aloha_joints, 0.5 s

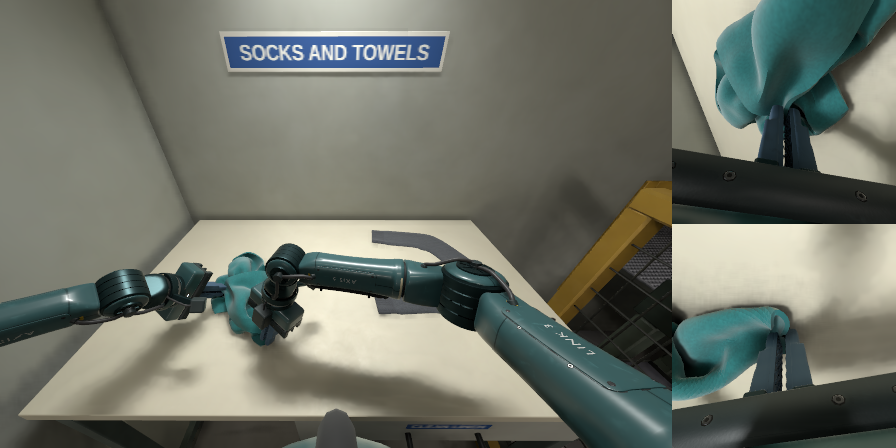R joints 70 -1 -87 78 -101 73 113, 392 152 836, -11 30 -95, -59 -78 -18, 6. L joints 75 76 -98 115 -128 31 -68, 494 296 869, 63 -27 -73, -56 48 -67, 4. Torso joints 375. Base. Head 0 34. Camera 117 -1 1321, 83 0 -56, 0 -100 0
[1.301, 1.331, -1.712, 2.009, -2.237, 0.544, -1.186, 0.04, 1.220, -0.025, -1.520, 1.366, -1.755, 1.278, 1.979, 0.05, 0.375, 0.000, 0.000, 0.000, 0.002, 0.592]

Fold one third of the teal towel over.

[1.322, 1.339, -1.705, 2.019, -2.174, 0.566, -1.217, 0.06, 1.220, 0.004, -1.523, 1.416, -1.778, 1.252, 1.961, 0.04, 0.374, 0.000, 0.000, 0.000, 0.001, 0.593]
